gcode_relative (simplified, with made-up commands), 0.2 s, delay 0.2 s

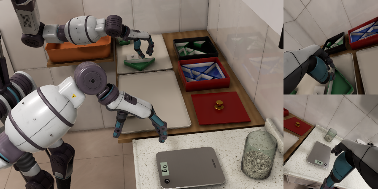R 597 -122 204, 0 0 -100, 97 26 0, 119, tips 21 -14 152, 30 130 154, 6 130 154. L 341 611 75, 13 16 -98, -60 -77 -20, 18, tips 22 -39 154, 33 -77 155, 9 -77 155. Base. Camera 899 -774 864, -32 75 -58, 93 36 -6

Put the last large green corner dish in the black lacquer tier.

T2 G91 G1 X-12.4 Y-15.4 Z-4.2 A1.2 B-1.0 C5.0 S17.9
